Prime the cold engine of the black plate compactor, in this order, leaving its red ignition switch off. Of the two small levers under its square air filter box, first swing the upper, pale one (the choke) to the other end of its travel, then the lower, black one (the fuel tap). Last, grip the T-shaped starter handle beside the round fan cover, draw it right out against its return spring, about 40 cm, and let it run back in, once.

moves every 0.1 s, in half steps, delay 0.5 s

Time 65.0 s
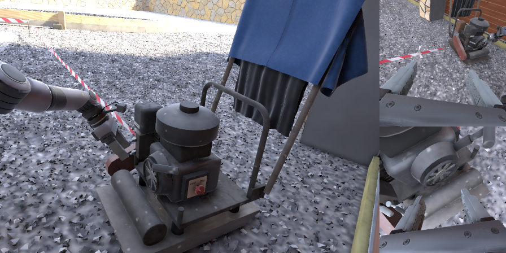C524 R460619445560580502512494401069e408549379 L268543559592539506505504400094e201545490

R513492489
hold
hold
hold
R513516492
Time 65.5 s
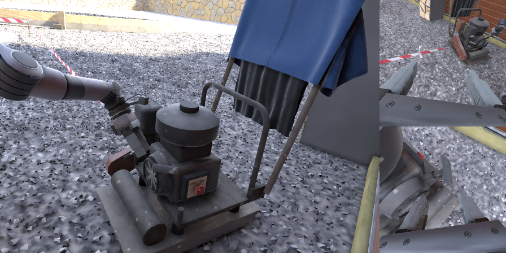C524 R478609429558576469488470405058e412544388 L268543559592539506505504400094e201545490

R526530484
R531538480
R533540482
R530538482
R525530486
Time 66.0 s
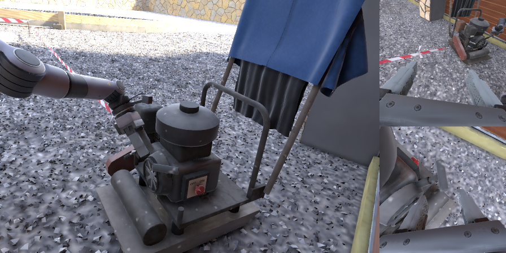C524 R479608428558575468487469406058e413543388 L268543559592539506505504400094e201545490

R515516493
R504506498
hold
R500500500500500500460
R501500498500500500460
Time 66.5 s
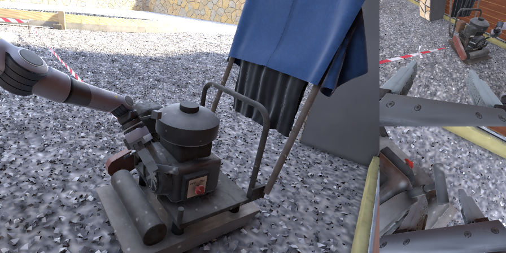C524 R487618423557575467487469406058e411545394 L268543559592539506505504400094e201545490

R500500500500500500460
hold
hold
R500500500500500500465
hold
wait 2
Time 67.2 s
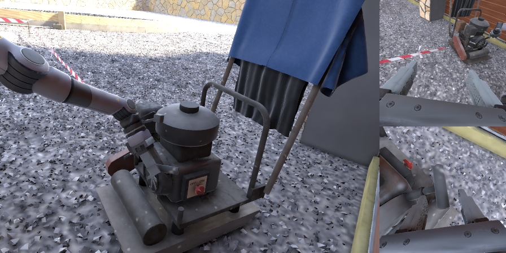C524 R489620422558575468487469406058e410545398 L268543559592539506505504400094e201545490

hold
hold
hold
R497482483
R495462462
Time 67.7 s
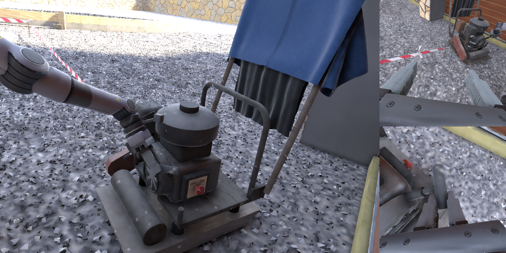C524 R489620422558575467487469406021e410545398 L268543559592539506505504400094e201545490

R492438438
R492424425
R492416415
R491412413
R491410410
R492408408
R492408408
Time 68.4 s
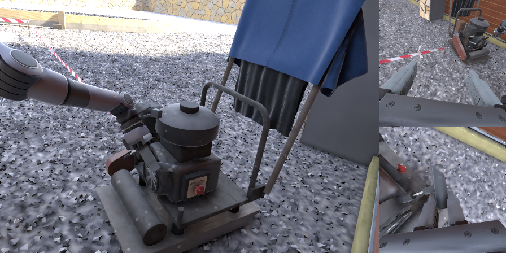C524 R487612414558575468487470406021e413543383 L268543559592539506505504400094e201545490

R491406405
R492404404
R492404404
R494402402
R492400401
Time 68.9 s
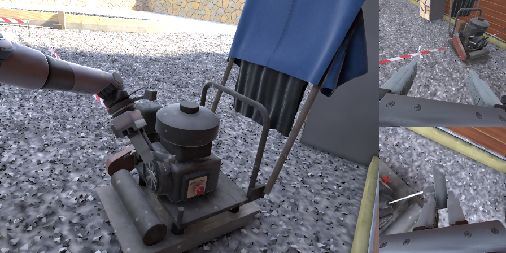C524 R484590392558575469488471405021e416523352 L268543560592539506505504400094e201545490

R493398399e454368472
R493398399492502497500e446384476
R493398399e439396479
R495400400
R495412413
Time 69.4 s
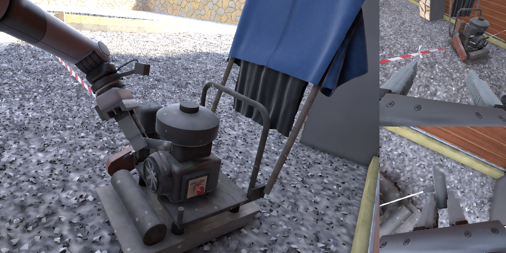C524 R481571374557576470488472405021e413498340 L268543560592539506505504400094e201545490

R499426428
R500446448
R503458461
hold
hold
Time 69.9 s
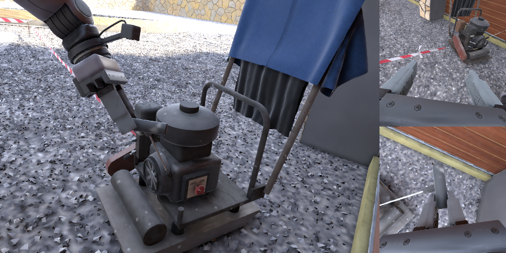C524 R478553354556577471488472405021e401471334 L268543560592539506505504400094e201545490

R506484487
R510504507
R512526528
R514538539
R514548549
R514552552
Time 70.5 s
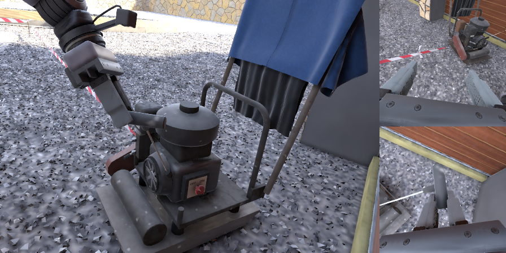C524 R478549351556577471488472405021e398467334 L268543560592539506505504400094e201545490

R515554555
R514556556
R514558556
R514560559
R514562559
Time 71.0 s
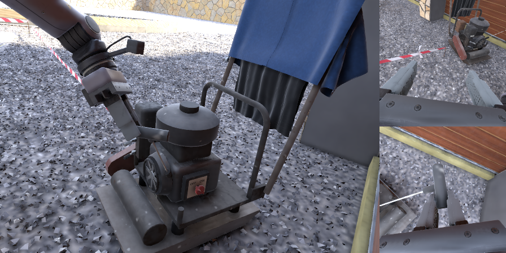C524 R480563365557577469487471405021e408482337 L268543560592539506505504400094e201545490

R513562561
R513564561
R514564564
R514566564
R514566564497500498500
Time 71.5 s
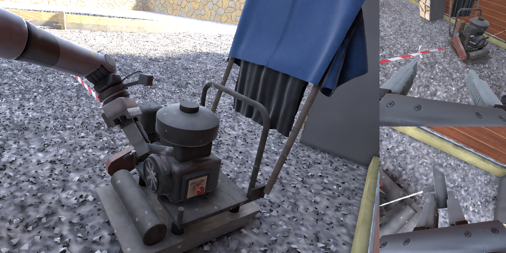C524 R483585388557576469487471405021e416521349 L268543559592539506505504400094e201545490

R512564563
R513562558
R511550547
R508534530
R505514511
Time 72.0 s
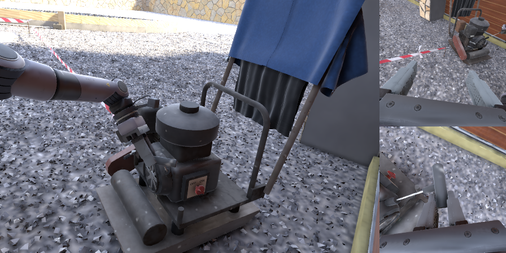C524 R486605408557576469487470405021e414541374 L268543559592539506505504400094e201545489

hold
hold
hold
R502500497497500498537
hold
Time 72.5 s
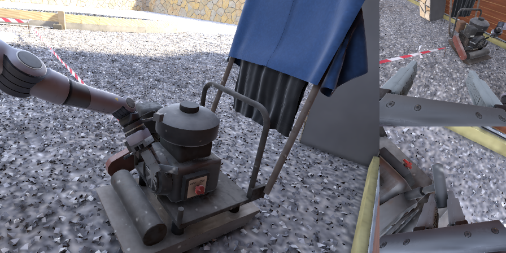C524 R488619422557576469487471405021e410545395 L268543559592539506505504400094e201545489

hold
hold
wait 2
R494490505
R482476512
R471458514
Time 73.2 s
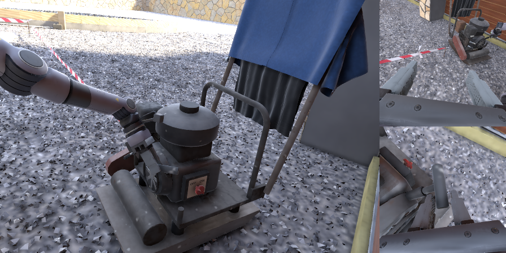C524 R489620422557575468487470406047e410545397 L268543559592539506505504400094e201545489

R462446515
R462434502500500500515
R467426481
R472422463500500500529e522466425
R477426457
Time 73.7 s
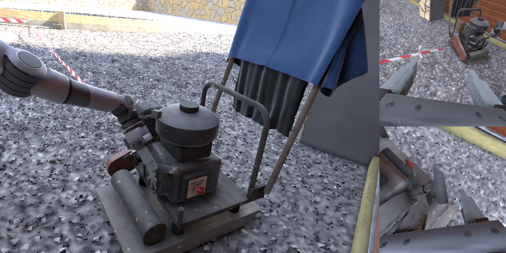C524 R486616424558575467487469406058e410546394 L268543559592539506505504400094e201545489

R483438458499500502536
R487454466
R492470480
hold
R501496498
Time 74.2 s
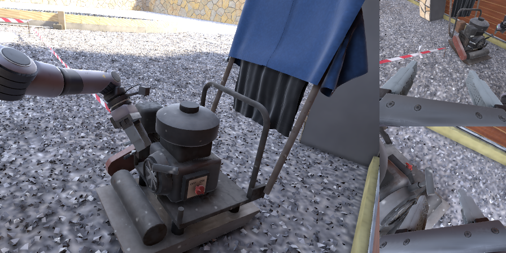C524 R476596419559574468487469406075e415539372 L268543559592539506505504400094e201545490

hold
R500500500
hold
hold
hold
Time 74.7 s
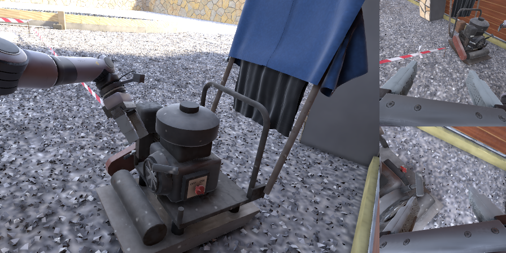C524 R474589414558575467487469406094e416535366 L268543559592539506505504400094e201545489

hold
hold
hold
hold
hold
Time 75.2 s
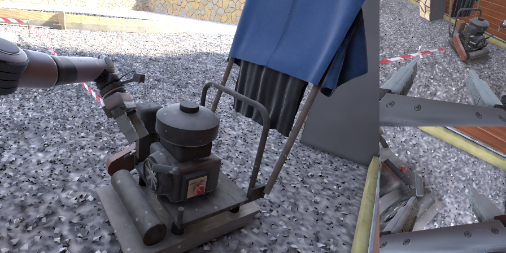C524 R474589414558575467487469406094e416535366 L268543559592539506505504400094e201545489

hold
hold
hold
hold
hold
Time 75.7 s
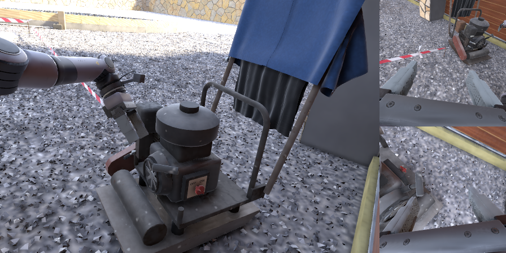C524 R474589414558575467487469406094e416535366 L268543559592539506505504400094e201545489

done
